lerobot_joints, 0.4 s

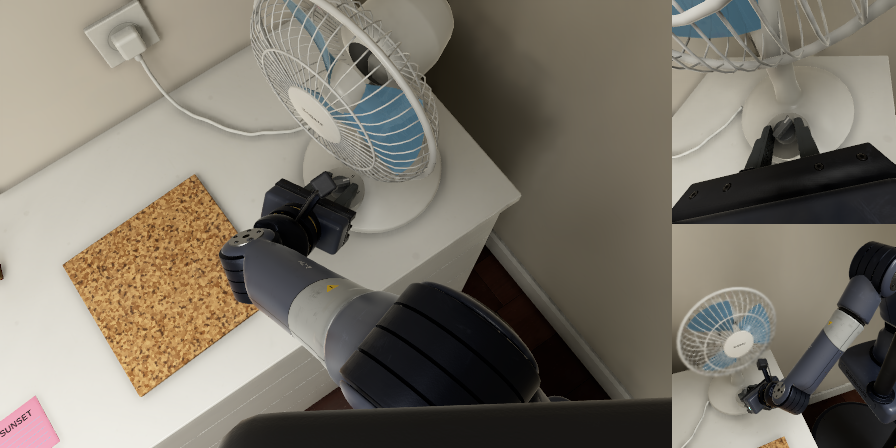R joints -106 53 80 -66 56 121, 75 566 56, 68 38 -63, 48 -88 -1, 31. Torso joints 507. Camera -60 253 821, 12 33 -94, 83 -55 -8
{"j1.pos": -105.9, "j2.pos": 52.7, "j3.pos": 79.9, "j4.pos": -65.8, "j5.pos": 56.4, "j6.pos": 121.2, "grip.pos": 28, "t1.pos": 506.9}

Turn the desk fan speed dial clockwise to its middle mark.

{"j1.pos": -105.8, "j2.pos": 57.9, "j3.pos": 67.5, "j4.pos": -54.0, "j5.pos": 70.3, "j6.pos": 120.6, "grip.pos": 22, "t1.pos": 507.0}
